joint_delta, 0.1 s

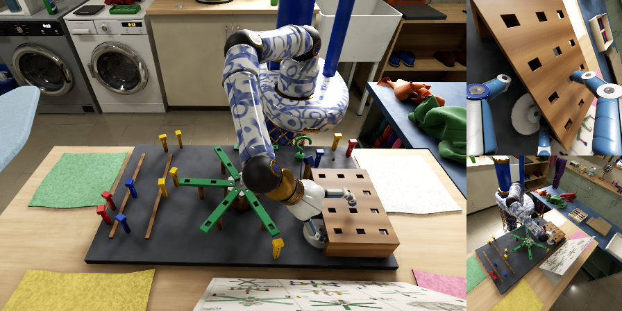R joints 43 72 54 68 -9 73 -41, 587 6 63, -14 71 -70, 84 45 29, 99, tips 0 -58 147, 50 29 147, -50 29 147. Torso joints 531. Base. Camera 965 -214 614, -73 -2 -69, -2 100 -1

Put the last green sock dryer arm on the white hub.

R524489500535501488493499i500500500m500500500 B500500500
